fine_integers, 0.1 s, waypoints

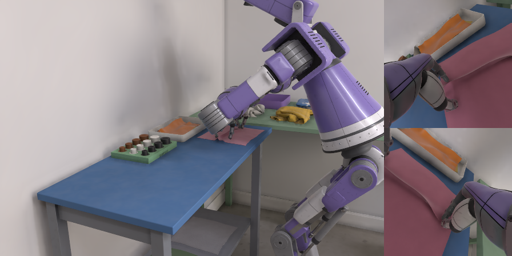R 406 -174 15, 0 0 -100, 100 8 0, 0, tips 14 34 124, 19 44 123, 6 45 62, -11 43 56. L 400 17 20, 0 0 -100, -100 -8 0, 30, tips 15 -16 124, 15 -77 125, 6 -44 74, -10 -40 66. Base. Camera -249 1374 484, 49 -83 -27, -86 -50 -2
40639,-17369,1485,21343,23025,51,0,1443,3437,12401,1934,4381,12296,641,4506,6240,-1050,4331,5587,40009,1700,2041,23046,-21343,22,2952,1488,-1601,12417,1494,-7749,12533,621,-4357,7450,-992,-4031,6639,0,0,0

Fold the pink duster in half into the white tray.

40783,-17440,1233,21332,22994,51,0,1624,4366,12096,1946,3701,11963,641,4509,6233,-1073,4258,5560,40006,1596,1867,22928,-21418,-1,2972,1505,-1616,12418,1493,-7798,12541,598,-4365,7358,-991,-4056,6547,27,-5,0
